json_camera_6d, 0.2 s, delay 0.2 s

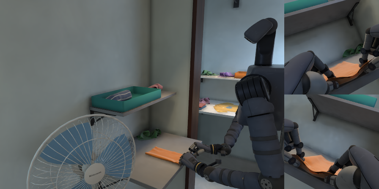R 292 380 1282, -77 63 10, -62 -77 13, 0, tips 15 40 126, 17 53 126, 6 45 63, -10 42 57, -22 41 51. L 243 395 1211, -27 48 84, 52 80 -29, 0, tips 15 -40 125, 16 -54 126, 6 -43 64, -10 -41 57, -22 -41 52. Base. Camera 1419, 0 -98 -21
{"right": {"position": [0.292, 0.380, 1.282], "rotation": [-0.160, -0.043, -0.986, -0.620, -0.773, 0.135], "gripper": 0.000, "thumb": [0.015, 0.040, 0.126], "index": [0.017, 0.053, 0.126], "middle": [0.006, 0.045, 0.063], "ring": [-0.010, 0.042, 0.057], "little": [-0.022, 0.041, 0.051]}, "left": {"position": [0.243, 0.395, 1.211], "rotation": [0.809, -0.357, 0.467, 0.520, 0.804, -0.287], "gripper": 0.000, "thumb": [0.015, -0.040, 0.125], "index": [0.016, -0.054, 0.126], "middle": [0.006, -0.043, 0.064], "ring": [-0.010, -0.041, 0.057], "little": [-0.022, -0.041, 0.052]}, "base": [0.000, 0.000, 0.000]}

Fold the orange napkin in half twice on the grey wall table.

{"right": {"position": [0.277, 0.349, 1.287], "rotation": [-0.177, -0.060, -0.982, -0.721, -0.672, 0.171], "gripper": 0.000, "thumb": [0.016, 0.055, 0.120], "index": [0.019, 0.037, 0.120], "middle": [0.006, 0.045, 0.063], "ring": [-0.010, 0.044, 0.056], "little": [-0.021, 0.041, 0.051]}, "left": {"position": [0.226, 0.364, 1.214], "rotation": [0.800, -0.370, 0.472, 0.568, 0.720, -0.399], "gripper": 0.000, "thumb": [0.016, -0.055, 0.120], "index": [0.019, -0.038, 0.120], "middle": [0.006, -0.044, 0.063], "ring": [-0.011, -0.042, 0.056], "little": [-0.021, -0.041, 0.051]}, "base": [0.000, 0.000, 0.000]}
